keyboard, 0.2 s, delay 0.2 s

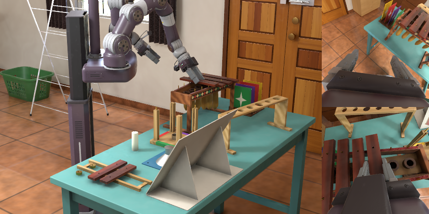R 196 692 2460, 55 72 -43, -59 -2 -80, 39. L -22 668 2814, 75 65 -7, -6 -4 -100, 94. Base. Camera 926, 0 32 95, 100 0 0

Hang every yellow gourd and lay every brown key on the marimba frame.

R> f5 x9
